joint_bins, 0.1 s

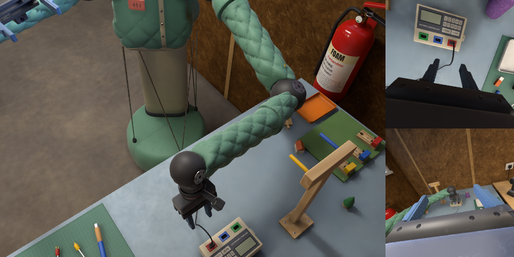R joints 59 58 -21 134 -103 50 28, 635 -199 568, 66 75 -7, 74 -66 -7, 110. L joints 69 31 -60 86 -126 104 80, 934 191 136, 21 16 -96, 60 -80 0, 49. Torso joints 685. Camera 1290 169 1029, -60 0 -80, 0 100 0

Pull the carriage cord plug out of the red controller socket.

128 128 128 128 128 128 128 255 128 128 128 127 128 127 127 107 128
